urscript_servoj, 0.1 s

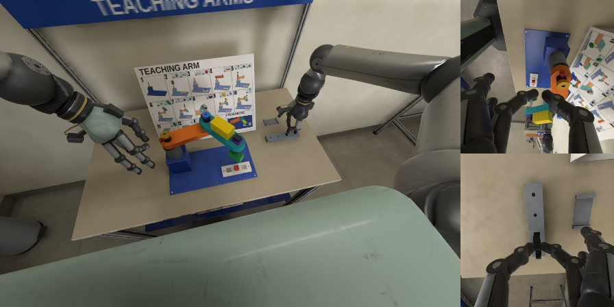R joints 92 57 -107 88 -74 1 122, 538 -398 902, 0 0 -100, 100 -1 0, 7, tips 0 -13 145, 23 78 145, 0 12 146, -23 78 145. L joints 126 60 -114 129 -61 27 -14, 423 165 1112, 0 -41 -91, 100 1 0, 4, tips 0 17 142, 23 -76 145, 0 -5 145, -23 -77 146. Torso joints 780. Base. Camera 120 -15 1491, 49 -11 -86, -22 -98 0
servoj([1.5975, 0.9865, -1.8737, 1.5344, -1.2907, 0.0248, 2.1259]) # right
rq_move(241) # right
set_thumb([0.000, -0.013, 0.145]) # right
set_index([0.023, 0.078, 0.145]) # right
set_middle([0.000, 0.012, 0.146]) # right
set_ring([-0.023, 0.078, 0.145]) # right
servoj([2.2072, 1.0483, -1.9851, 2.2537, -1.0598, 0.4628, -0.2415]) # left
rq_move(246) # left
set_thumb([0.000, 0.017, 0.142]) # left
set_index([0.023, -0.076, 0.145]) # left
set_middle([0.000, -0.005, 0.145]) # left
set_ring([-0.023, -0.077, 0.146]) # left
set_torso([0.780])
set_base([0.000, 0.000, 0.0000])

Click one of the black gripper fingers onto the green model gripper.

rq_move(255) # right
set_thumb([0.000, -0.003, 0.140]) # right
set_middle([0.000, -0.004, 0.139]) # right
rq_move(255) # left
set_thumb([0.000, -0.004, 0.133]) # left
set_index([0.023, -0.086, 0.141]) # left
set_middle([0.000, 0.022, 0.125]) # left
set_ring([-0.023, -0.086, 0.141]) # left
set_base([0.000, 0.000, 0.0002])
